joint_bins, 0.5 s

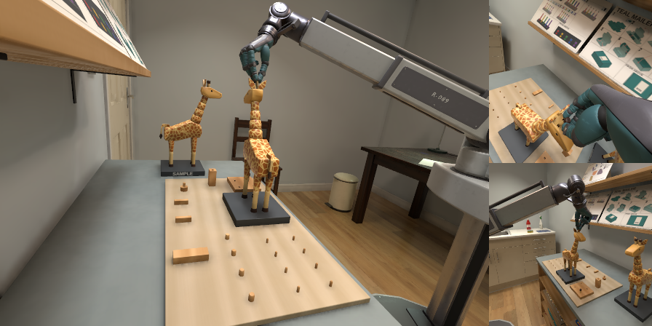R joints 13 112 247 36 -95 -39, 752 -35 389, -15 18 -97, 77 64 0, 0, tips 15 40 122, 24 61 122, 6 49 121, -8 29 64, -17 31 57. Torso joints 609. Camera 732 745 354, 4 -96 -28, -99 -7 10

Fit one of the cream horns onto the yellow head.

128 127 129 128 130 126 0 128 128 128 128 128 128 128 128 128 128 128 128 128 128 128 128
